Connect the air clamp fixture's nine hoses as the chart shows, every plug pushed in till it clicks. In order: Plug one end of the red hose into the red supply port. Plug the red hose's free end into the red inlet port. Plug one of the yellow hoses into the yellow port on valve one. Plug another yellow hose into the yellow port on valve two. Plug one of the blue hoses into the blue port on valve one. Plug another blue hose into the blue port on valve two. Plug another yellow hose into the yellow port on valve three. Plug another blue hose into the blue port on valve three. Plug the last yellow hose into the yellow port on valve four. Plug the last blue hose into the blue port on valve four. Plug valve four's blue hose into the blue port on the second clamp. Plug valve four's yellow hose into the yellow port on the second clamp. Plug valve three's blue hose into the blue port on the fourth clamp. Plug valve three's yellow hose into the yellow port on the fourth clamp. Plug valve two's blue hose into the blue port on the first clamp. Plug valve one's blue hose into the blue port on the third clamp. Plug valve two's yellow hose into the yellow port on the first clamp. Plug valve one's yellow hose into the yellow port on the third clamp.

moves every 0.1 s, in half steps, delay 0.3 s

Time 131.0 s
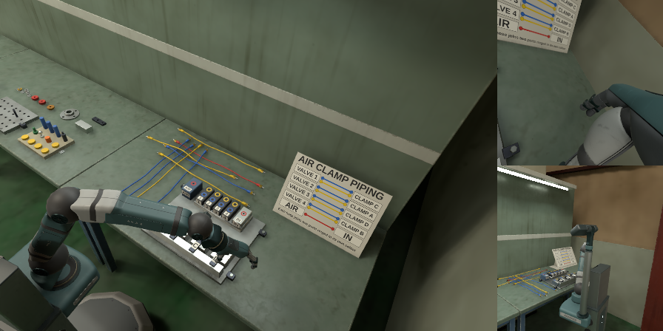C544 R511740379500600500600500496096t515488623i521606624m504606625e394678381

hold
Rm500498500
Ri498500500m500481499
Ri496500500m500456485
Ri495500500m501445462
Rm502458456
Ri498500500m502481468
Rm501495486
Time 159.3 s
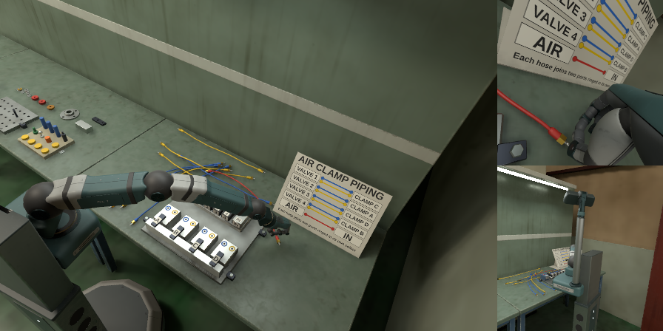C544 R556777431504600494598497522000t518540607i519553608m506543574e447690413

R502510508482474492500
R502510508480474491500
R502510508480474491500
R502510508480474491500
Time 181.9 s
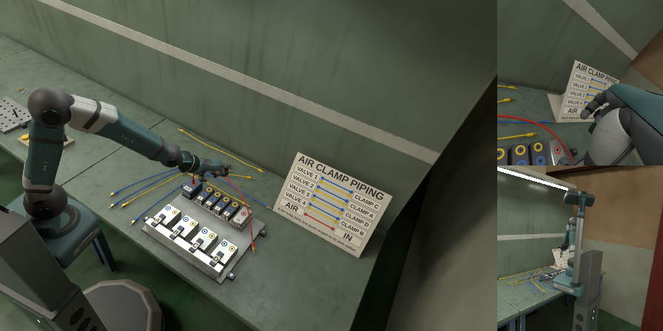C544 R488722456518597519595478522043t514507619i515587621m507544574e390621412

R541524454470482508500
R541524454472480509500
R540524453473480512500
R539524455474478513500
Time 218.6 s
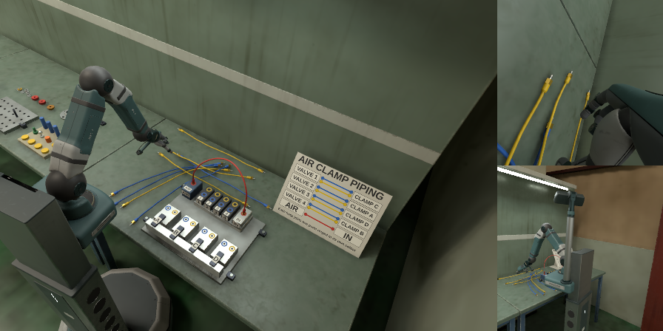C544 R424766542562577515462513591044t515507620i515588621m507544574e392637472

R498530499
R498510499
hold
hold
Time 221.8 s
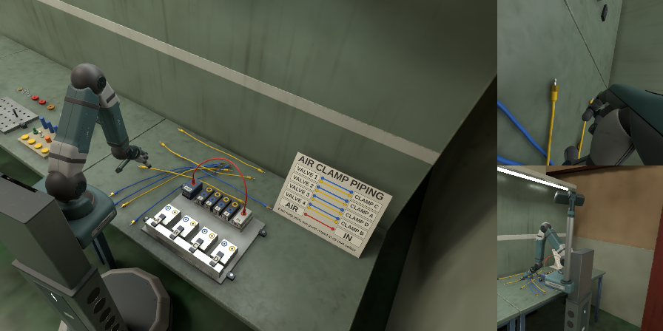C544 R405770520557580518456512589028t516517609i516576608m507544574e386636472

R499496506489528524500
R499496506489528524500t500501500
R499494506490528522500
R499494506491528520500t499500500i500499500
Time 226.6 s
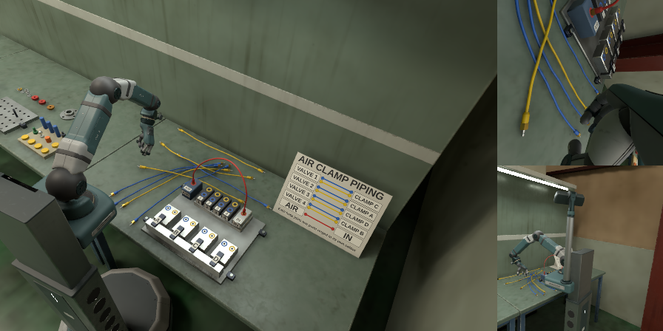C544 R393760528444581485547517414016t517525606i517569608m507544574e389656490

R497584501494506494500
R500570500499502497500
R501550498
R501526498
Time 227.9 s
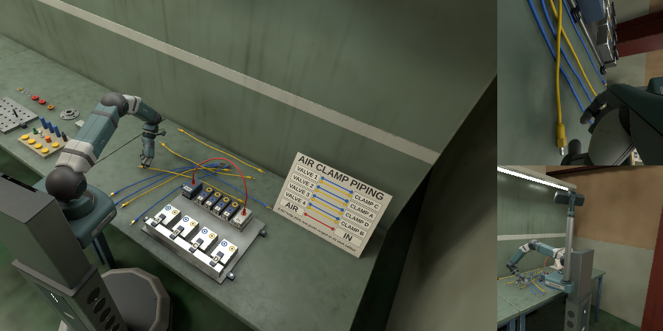C544 R392784528451585480538500407016t517525606i517569608m507544574e389678500

hold
hold
Rt500505500i500495500
hold
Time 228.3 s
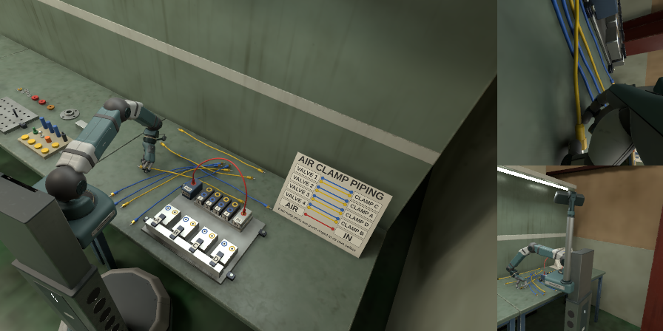C544 R392791529451585480538500407016t517525606i517569607m507544574e389684501

Rt501504500
Rt501502500i501496501
Ri501496501
Rt500502500i500496501
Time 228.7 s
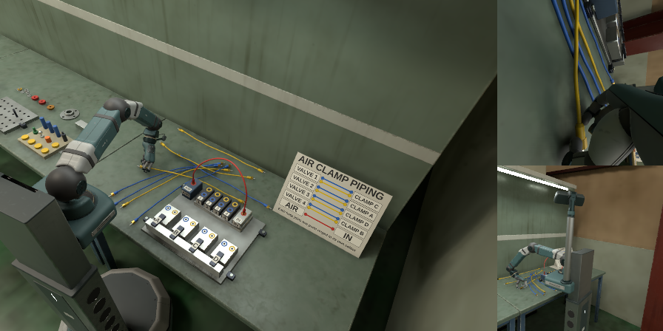C544 R392791529451585480538500407011t517529606i518565607m507544574e389684501

Rt500503500i500496500
Rt500503500i500498500
Rt500500499
Rt501502499i501497499m500500497
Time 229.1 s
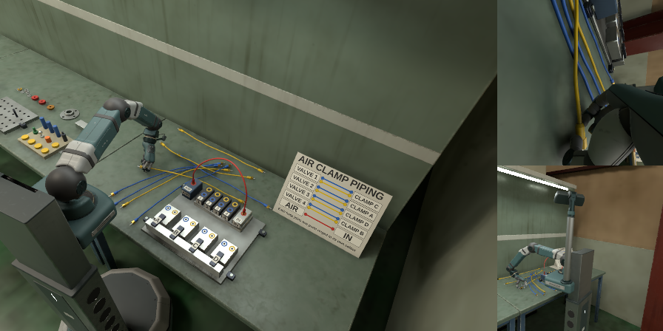C544 R392791529451585480538500407008t517530606i518562607m507544574e389684501

Rt501505498i501494498
Ri501495498m500500497
Rt501506498i501494499m500500497
R501502498t501506498m500500497
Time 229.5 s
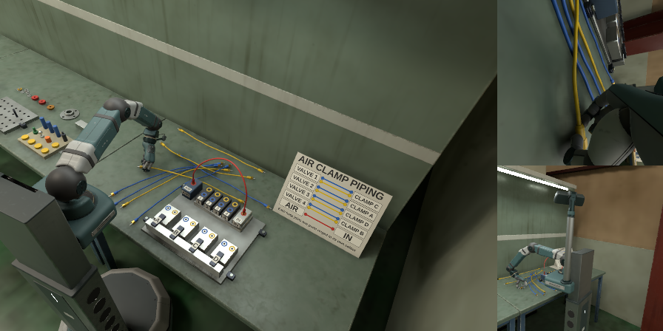C544 R392791529451585480538500407005t518532606i518560607m507544572e389684501

Rm500500497
Rt501507497i501495498m500500497
hold
R501488498t502513494i502489495m500500497
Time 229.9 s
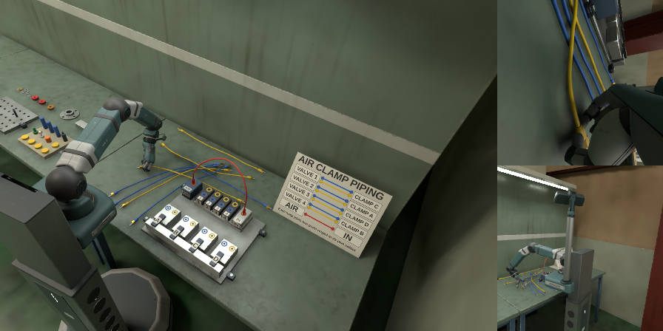C544 R392791529451585480538500407002t517534606i519558606m507544569e389684501

R500464500t503519489i503483490m500501498
R500438500503498502500m500501498
R500424500510496503500t502515492i501487493m500501498
R502436501519490506500t502510495i501491496m500500497
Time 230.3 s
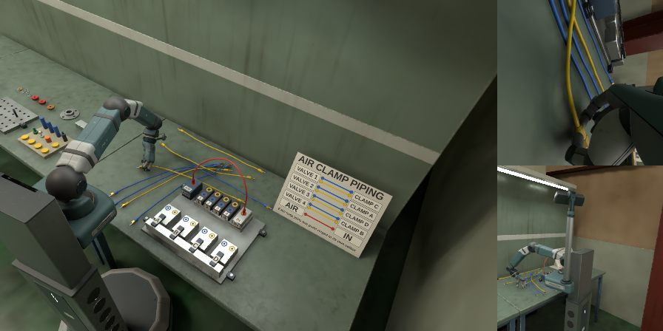C544 R392789529451585480538500407001t518535606i520557607m507544565e389683501

R502460501526486507500t502511494i502490495m500500498
R501476503529484509500t502510495
R501482503530482508500t501509495i501491495
R501484503531482506500
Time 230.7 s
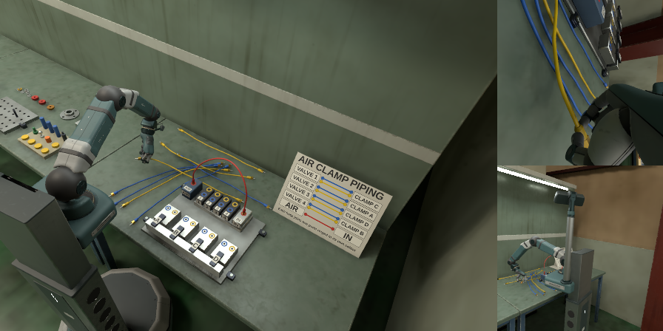C544 R392776529449585487542512410001t518535606i519557607m507545562e389669496

R501486503532482504500t501511495i501490495
R501486503530480503500m500500501
R500484504529480502500t502510495i502491495
R500484504530478500500
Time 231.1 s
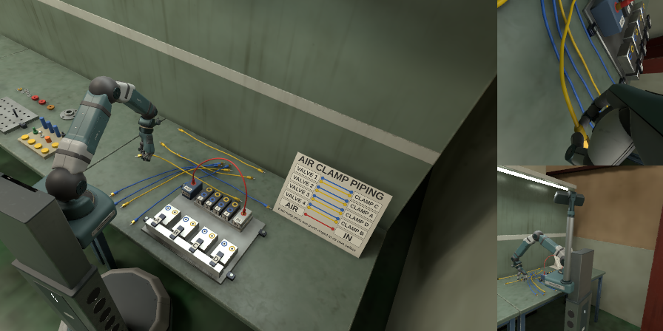C544 R393772530446584500553534422001t518535606i518557607m507545562e388656490

R500484504531478499500
R500484504531478499500t501511494i502490495
R501486503529478498500t501510495i501491496
R501486503528478495500
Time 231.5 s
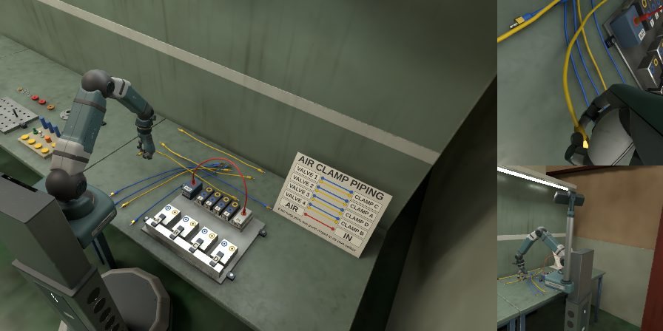C544 R393769531443582510563551441001t518535606i519557607m507545563e387646483

R500486504528478495500i501491495
R500484504529478493500
R501484503527478492500
R501484503526476490500
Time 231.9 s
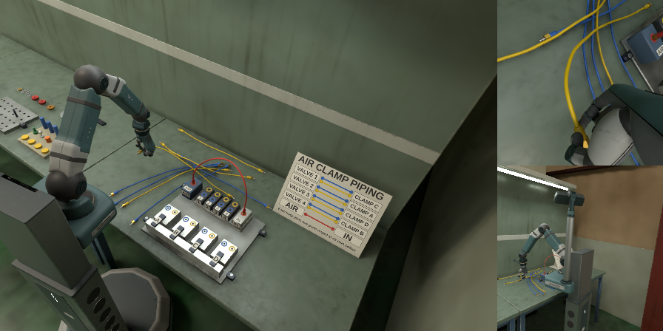C544 R393765533443580518573559465001t518535606i518557608m507545563e386639476

R501486503526476490500
R501486503527478488500
R501486503526478487500
R501486503526478487500
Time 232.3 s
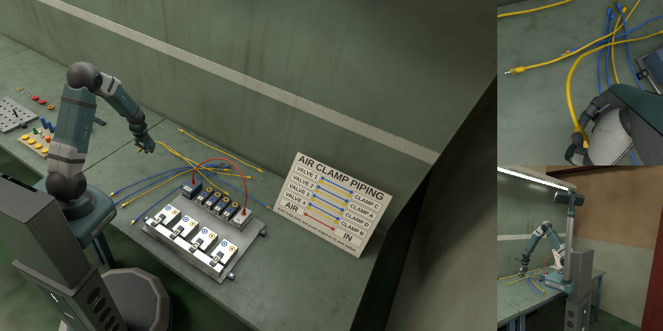C544 R393762534444579524580559491001t518535606i519557607m507545563e384633470

R502484505525478484500
R500486504525478484500
R500486504526480482500
R499486502524480481500
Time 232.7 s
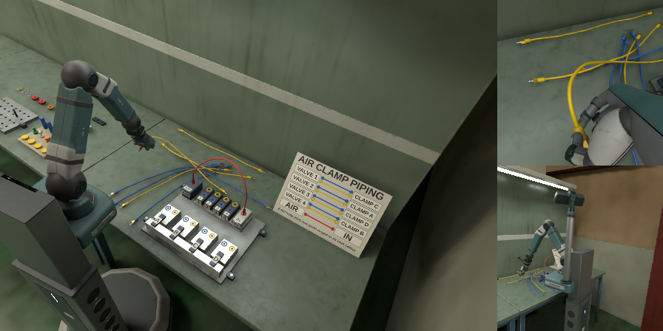C544 R393759535448580531585550516001t518535606i519557607m507545563e383630465

R499486502524480481500
R500486504525482480500
R500486504523482479500
R498486503522482478500
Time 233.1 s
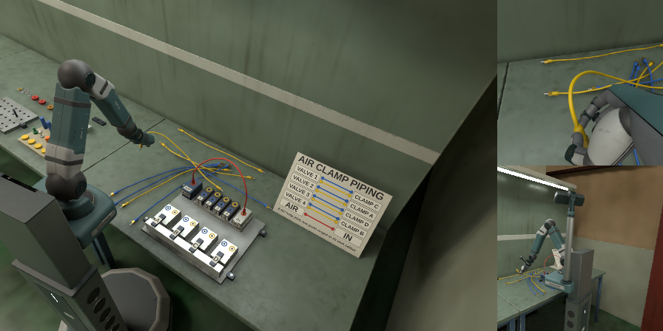C544 R394756536453580537586533538001t518535606i519557607m507545563e383628462

R498486503523484476500t502512494i502489494
R498486503523484476500t502514492i502487492
R498486503523484476500t502513493i500488493
R498488503524486474500t502511494i498490494m500500499
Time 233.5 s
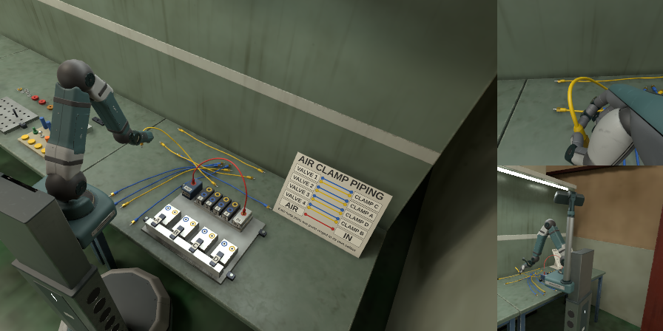C544 R394752537461580545584510554001t518535606i520557607m507545563e383628462

R498488503524486474500i500490495
R498486503522488473500t503513493i500489493
R498488503522488473500t503515492i501487492
R498488503522490473500t503517490i503485490m500500501
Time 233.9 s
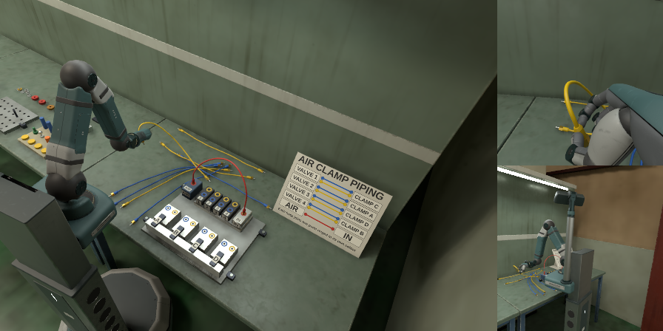C544 R394750538469578554577488562001t518535606i521557607m507545563e383630465

R497488505522490473500t503519489i503483489
R498486508523492472500t503521487i504482487
R499480511523492472500
R501460519521494475500
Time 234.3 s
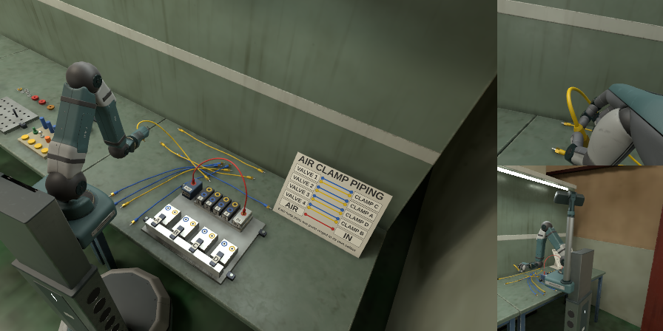C544 R394746539481573565565459564001t518535606i519557607m507545562e384633470

R503432527520496481500i504482488
R504408525515498490500t502518489i504484489
R504398518508500498500t502514492i503487492m500501499
R502394513505500503500t501510495i502490495m500501498
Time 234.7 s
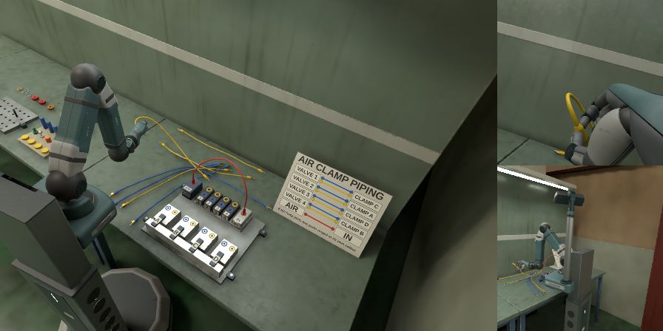C544 R395739543492565576551438559000t519535606i519557607m507545563e385637474

R501392510504500505500t501512494i502489494m500500499
R503392506503500504500t502515492i503487492
R503392502502500505500t502514492i503488492
R501392498503500506500t501509495i502491495
